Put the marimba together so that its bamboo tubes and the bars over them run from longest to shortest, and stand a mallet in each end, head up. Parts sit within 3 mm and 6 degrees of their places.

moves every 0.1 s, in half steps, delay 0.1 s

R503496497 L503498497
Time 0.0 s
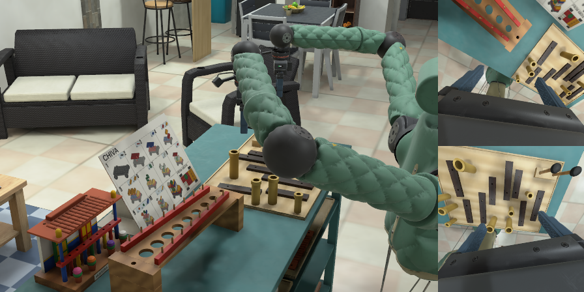C525 R556678767500600499506501600110e674642809 L518665646500600500506500600110e541630523

R503494497 L501494498
R501488498e490488500 L501488498e494496510
R501478498e490478500 L503478497e494486510
R503468497e492468500 L503470497e494476510
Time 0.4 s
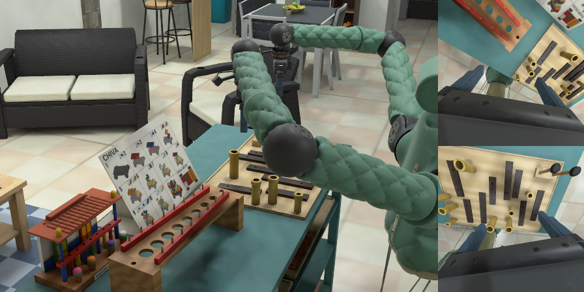C525 R556676767500600499506501600110e674641809 L518663646500600500506500600110e541629523

R503460497e492460500 L503462497e494470510
R504452499e491454498 L501454498e494464510
R504448499e491450498 L501448498e494462512
R503446497e491448496 L501446498e494460512
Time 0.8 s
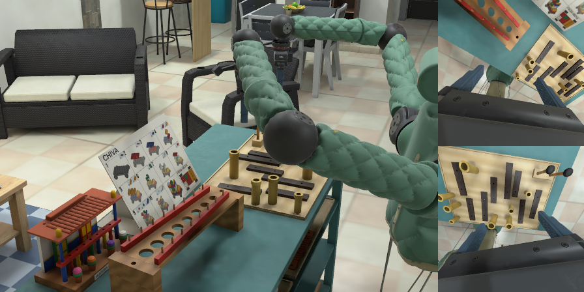C525 R556668767500600499506501600110e674634809 L518655646500600500506500600110e541622523

R503450497e489452498 L503452497e494462512
R503454497e490454500 L503456497e494464510
R501458498e490456500 L503458497e494464510
R501456498e489454498 L501454498e494462510
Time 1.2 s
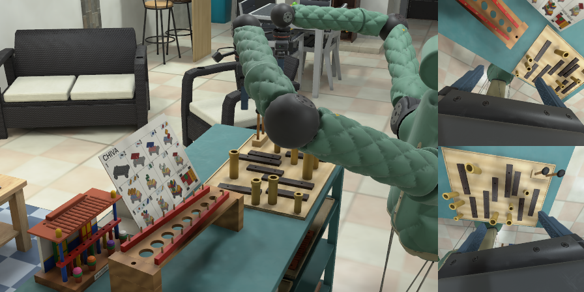C525 R556658767500600499506501600110e674624808 L518645646500600500506500600110e541612523

R503456497e490456500 L501456498e494464510
R503454497e490456500 L503456497e494464510
R503456497e490456500 L503458497e494464510
R503456497e489452498 L503456497e494464510
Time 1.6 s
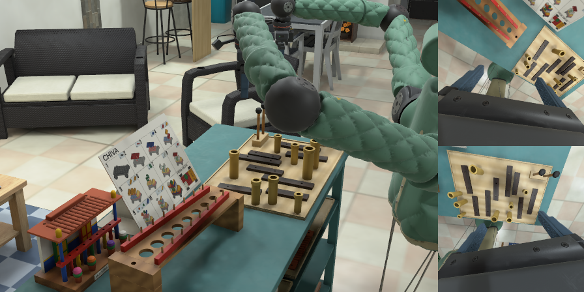C525 R556649767500600499506501600110e674615808 L518636646500600500506500600110e541603523

R503456497e489454498 L501456498e494464510
R503456497e490456500 L501458498e494466510
R503456497e490456500 L503458497e494466510
R503458497e490454500 L503458497e494466510
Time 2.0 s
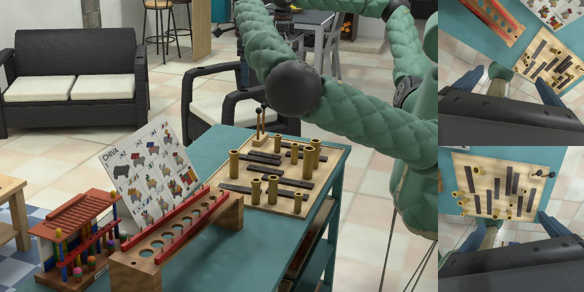C525 R556640767500600499506501600110e674606808 L518627646500600500506500600110e541594523

R503456497e489454498 L503456497e494464510
R503454497e489454498 L503454497e494464512
R503458497e490458500 L503460497e493468512
R503458497e490456500 L501458498e493466512
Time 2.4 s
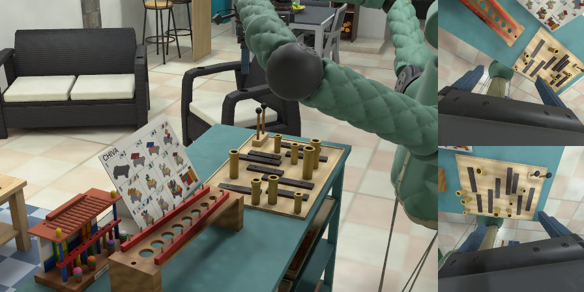C525 R556631767500600499506501600110e674597808 L518618646500600500506500600110e541585523

R502454500e489452498 L501454498e494462512
R503458497e489456498 L503458497e494466510
R503458497e489458498 L503460497e492468510
R503456497e490456500 L503458497e492466510
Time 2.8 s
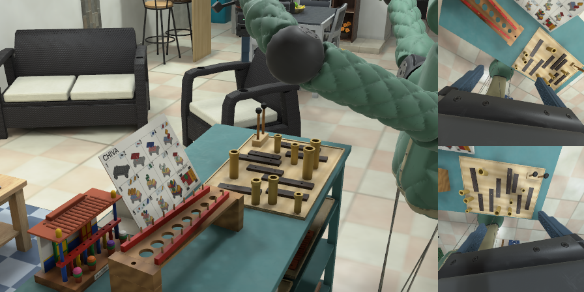C525 R556623767500600499506501600110e674589808 L518610646500600500506500600110e541577523

R503458497e488456501 L503458497e492464510
R503462497e488458501 L503462495e492466510
R503470497e488462501 L501470496e492472510
R503480497e490474500 L501480498e492484510
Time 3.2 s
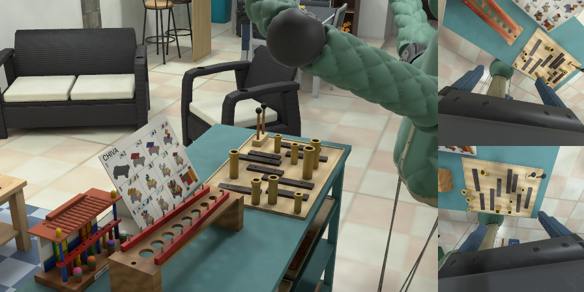C525 R556615767500600499506501600110e674580809 L518601646500600500506500600110e541568523

R503488497
hold
hold
L503494497
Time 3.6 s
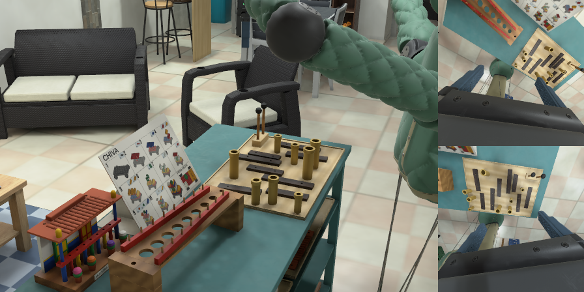C525 R556613767500600499506501600110e674577809 L518600646500600500506500600110e541565523

hold
hold
B499505500
B497515500
B495528500
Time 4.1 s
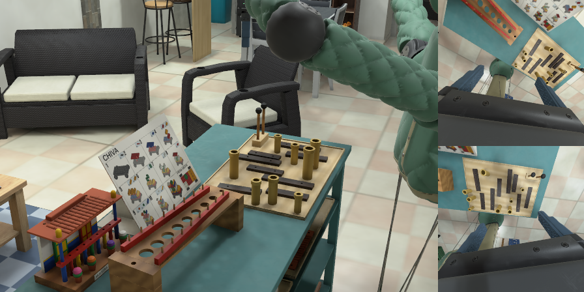C525 R556613767500600499506501600110e674577808 L518600646500600500506500600110e541565522

B493539499
B492551499
B491558499
B490562499
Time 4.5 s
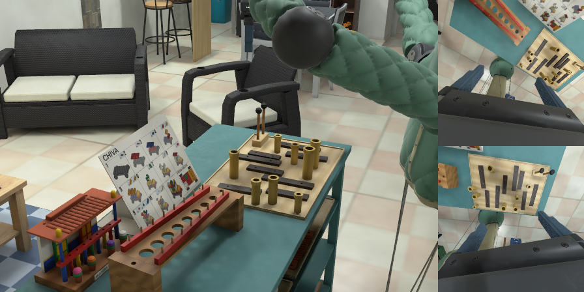C525 R558613750500600499505501600110e676576791 L521600629500600500505500600110e544565504

B489561500
R500502510 B490557500
B491551500
B492542500
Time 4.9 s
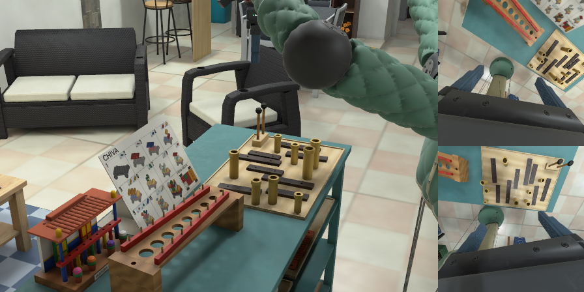C525 R561612723500600499506501600110e679578766 L523600602500600500506500600110e545565481

B494529501
B497515501
hold
hold
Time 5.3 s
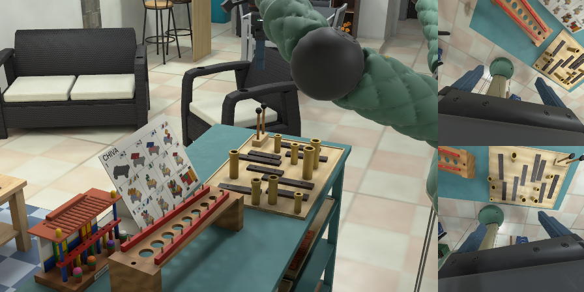C525 R563612710500600499506501600110e681578753 L525600589500600500506500600110e547565468

hold
hold
hold
hold
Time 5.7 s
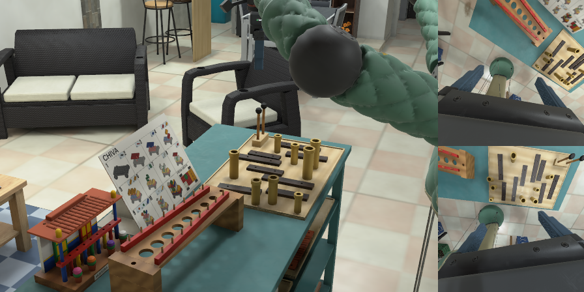C525 R562614712500600498506502600110e681578753 L525600592500600499506501600110e547565467

hold
hold
hold
hold
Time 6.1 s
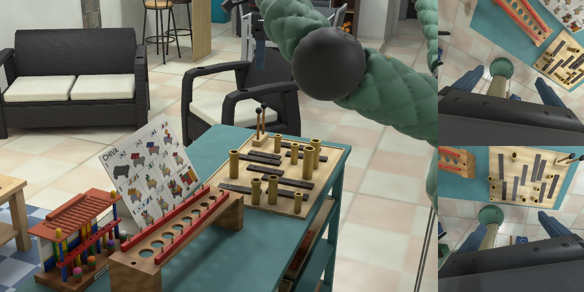C525 R563613710500600499506501600110e681577752 L525600589500600500506500600110e547565466

R507510503500500500460 L505498485
R511526502500500500460 L506496462
R517550504500498500460 L507496433
R523572509502498500476 L508496410e518516434
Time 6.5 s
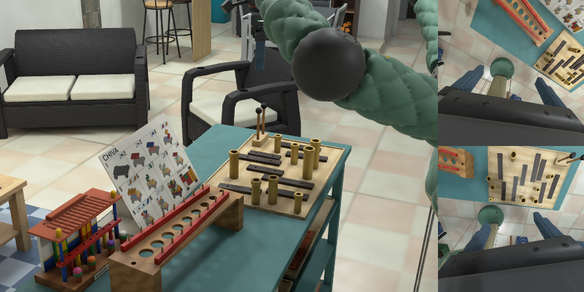C525 R563616712500600499506501600081e682580754 L525600587500600500506500600110e548566464

R526590516e517548512 L509496397e526518424
R525594521e527518502 L511496395e527520422
R525596521500498500500e526500496 L511498395e530524423
R525598521 L508496393e533526422
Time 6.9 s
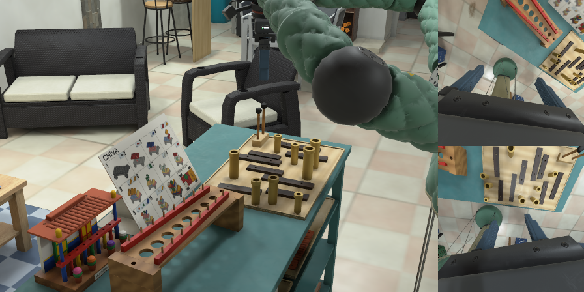C525 R568635716500600499505501600057e688588755 L527600567500600500506500600110e554569445

R525598521 L508498393e536528424
R525596521502498501500 L508498393e540528425
R523594519 L509498397e542528431
R523594521500498500500 L509496395e546528432
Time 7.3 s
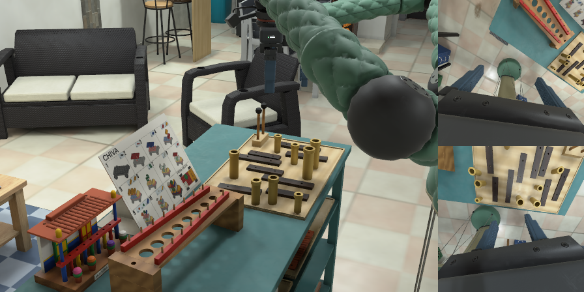C525 R573657720500600499504501600057e694584753 L528600544500600500506500600110e564575426

R525596521 L510496393e550530431
R525596519500498500500 L511498395e549534435
R523596519 L510496393e552534439
R523596519502498500500 L508498393e554534440
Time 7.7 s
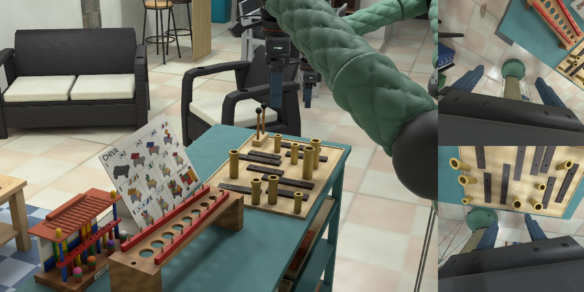C525 R577679725500600499502501600057e695583753 L530600522500600500506500600110e577581410

R523596519 L510498399e551532447
R521594518500498502500 L508498410e545528457
R515594513500498502500 L507498431e534522470
R510584508 L505498458
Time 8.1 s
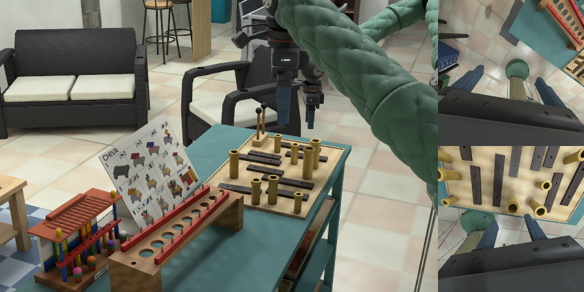C525 R582701730500600499501501600057e692587754 L531600500500600500506500600110e590588397

R507566504 L503496477
R504540501
R501514498500498500500 L503498497
hold
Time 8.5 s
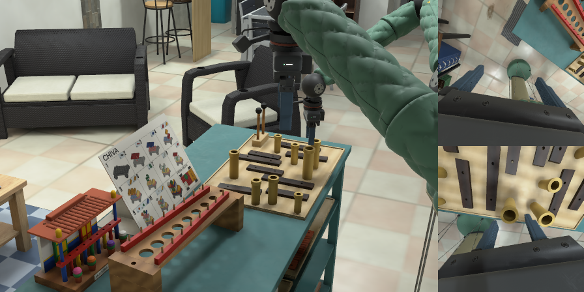C525 R583716731500600500501500600057e688593756 L531599495500600500506500600110e593590394

hold
hold
hold
hold
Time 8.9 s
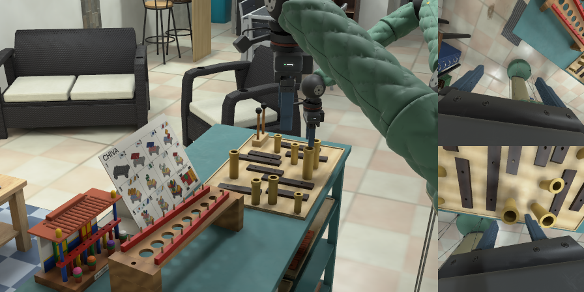C525 R583716731500600499500501600057e687593757 L532600494500600500506500600110e593590394

R501496498
L503496497
L505496495
hold
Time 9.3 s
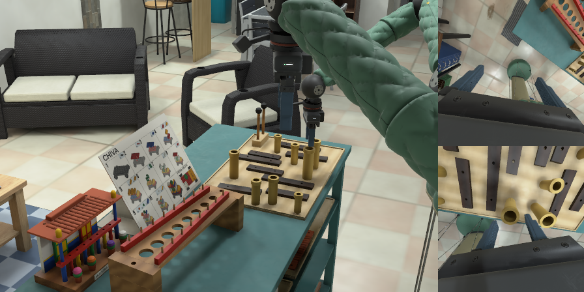C525 R583716731500600499500501600057e687593757 L531599495500600500506500600110e593590394

hold
hold
R501506496
R501516496
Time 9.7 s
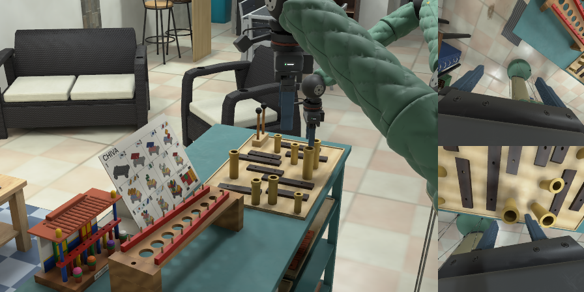C525 R583716731500600500500500600057e687593757 L532599494500600500506500600110e593590394

R503524495
R503528497
R503526497
R501518498
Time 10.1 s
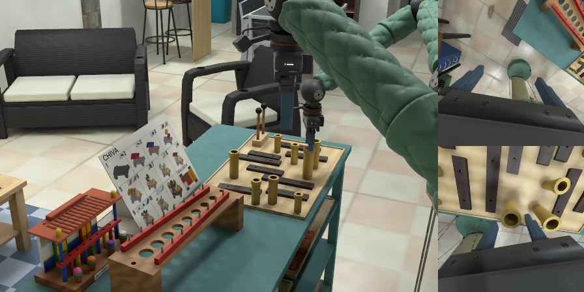C525 R583721730500600499500501600057e685596758 L532599495500600500506500600110e593590394

R501508498
hold
hold
R501494498500500500460
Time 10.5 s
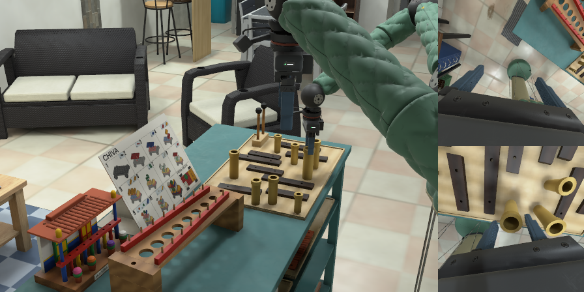C525 R583724730500600499500501600057e684598758 L532599494500600500506500600110e593590394

R501496498500500500460
R502496500500500500460
R502496500500500500460
R501496498502500501490
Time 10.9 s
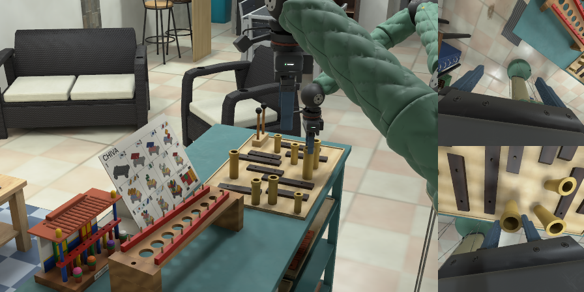C525 R583724730500600499500501600044e684598758 L532599494500600500506500600110e593590394

R501496498502500501490
R503496497500500500490
hold
hold
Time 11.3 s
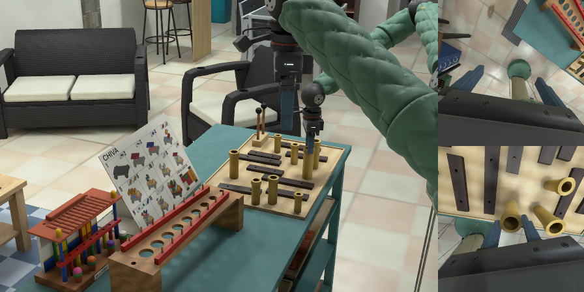C525 R583724730500600500500500600044e684598758 L532599494500600500506500600110e593590394

hold
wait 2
R502482500
R501462498
R498432492500494500500
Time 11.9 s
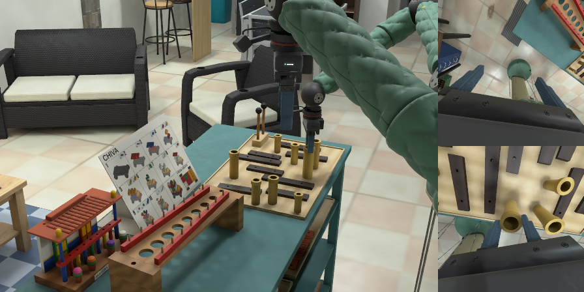C525 R583722730500600500500500600044e685597758 L532599495500600500506500600110e593590394

R492410483500488500500
R478402468500486500500
R466412452500484500500
R453428439500484500500
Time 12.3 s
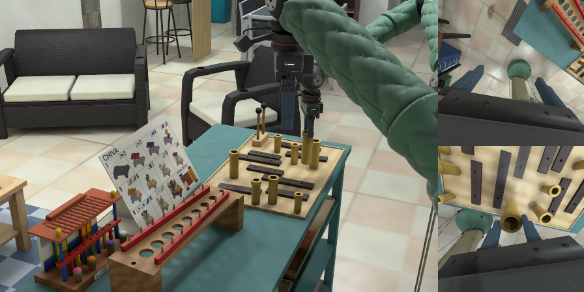C525 R579704725500600500491500600044e688591756 L532599494500600500506500600110e593590394

R442446427500486500500
R436460420500486500500
R436470416500486500500
R437474416500488500500
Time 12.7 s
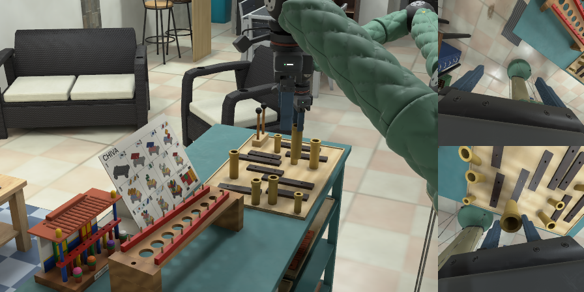C525 R566693710500600500480500598044e681604760 L531599494500600500506500600110e593590394

R437474416500488502500
R438474418500488502500e393664492
R438476418500488500500e382654478
R437476416500488500500e371638464
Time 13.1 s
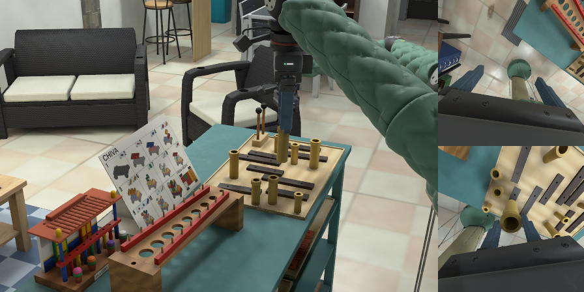C525 R552688692500600500471500596044e662636761 L532599495500600500506500600110e593590394

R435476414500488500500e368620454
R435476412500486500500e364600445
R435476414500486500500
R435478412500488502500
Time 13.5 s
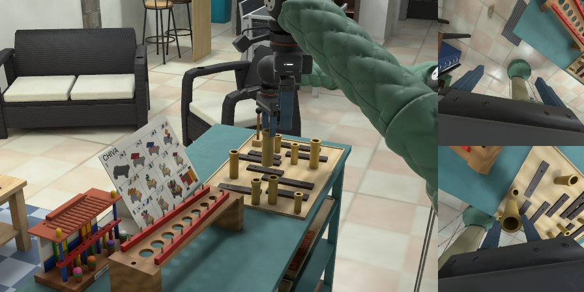C525 R538684674501600500462500592044e636660753 L531599494500600500506500600110e593590394

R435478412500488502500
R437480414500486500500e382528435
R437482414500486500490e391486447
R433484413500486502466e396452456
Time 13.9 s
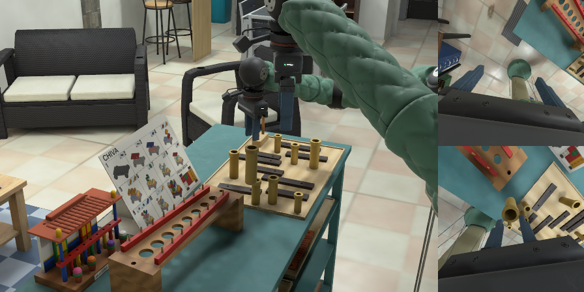C525 R523680655501600500452500588034e610670739 L532599494500600500506500600110e593590394

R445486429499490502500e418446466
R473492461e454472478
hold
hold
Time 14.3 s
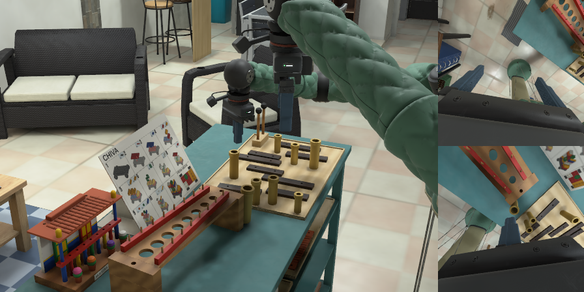C525 R513678643500600500448500585000e594661733 L531600494500600500506500600110e593590394

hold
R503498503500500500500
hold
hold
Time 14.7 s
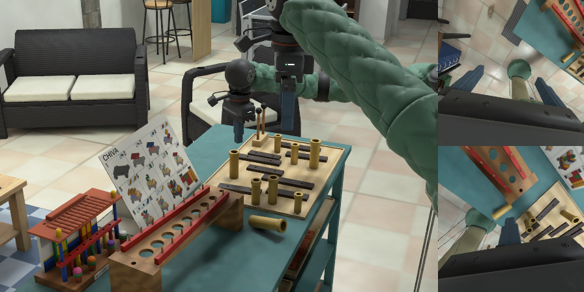C525 R514678643500600500447500585000e594661733 L532599494500600500506500600110e594590394

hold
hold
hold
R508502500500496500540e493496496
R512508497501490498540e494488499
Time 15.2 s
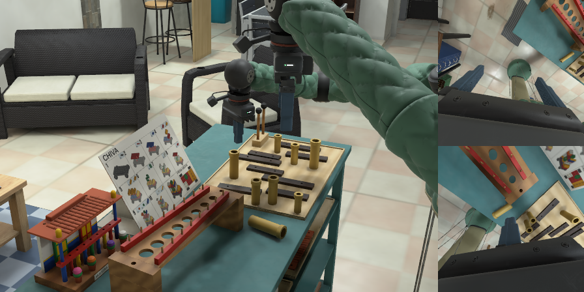C525 R514678643500600500448500585000e594661733 L532599494500600500506500600110e594590394

R517516494505484495540e492478502
R523522493506478492532e490470502
R527526492506476490500e490470502
R529528491506474490500e487472499
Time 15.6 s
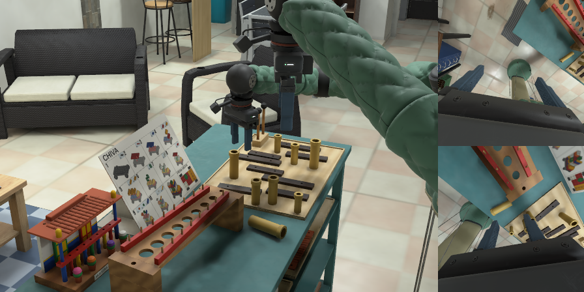C525 R517682642504600503438500578057e594656735 L532599494500600500506500600110e594590394

R528528489506472492500e485472495
R528528489508472492500e485472497
R529528491509472494500e482472492
R527528492509472494500e482470494
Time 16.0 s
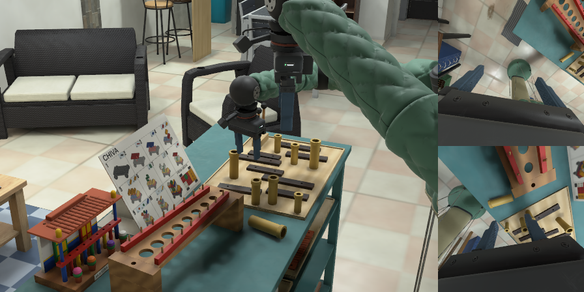C525 R522688640509599510423500564057e593649735 L532599494500600500506500600110e594590394

R527526492509474494500e479478488
R527528492509474494500e481490488
R527530492509472494500e480502484
R524528490509472496500e478492485
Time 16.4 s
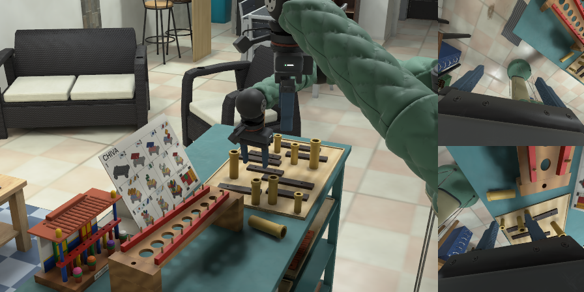C525 R528695638510598519412500547057e590644735 L532600494500600500506500600110e594590394

R526528490509472496500e476480485
R527526492512472497500e478488487
R527526492512474497500e478500483
R525528492510474498500e477496481
